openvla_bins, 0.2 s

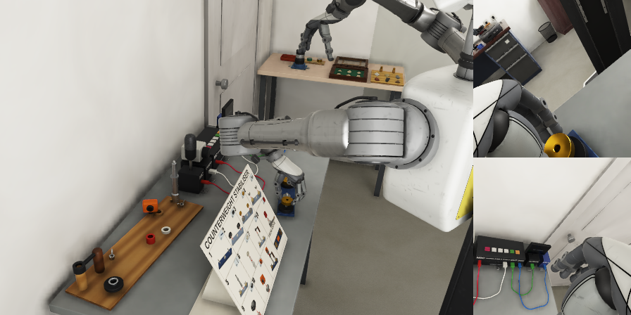R 255 -340 1440, -3 88 47, -59 -40 70, 104, tips 9 -10 133, 25 112 135, 7 113 135, -11 113 131. L 173 138 1494, -4 88 47, -93 -21 31, 31, tips 14 -25 134, 26 -72 135, 7 -71 135, -11 -46 60. Base. Camera 1703, 3 -88 -48

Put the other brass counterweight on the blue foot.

128 128 128 128 128 128 255 128 128 128 128 128 128 128 128 128 128 128 128 127 131 130 128 128 128 40 128 128 128 128 128 128 128 128 128 128 128 128 128 128 128
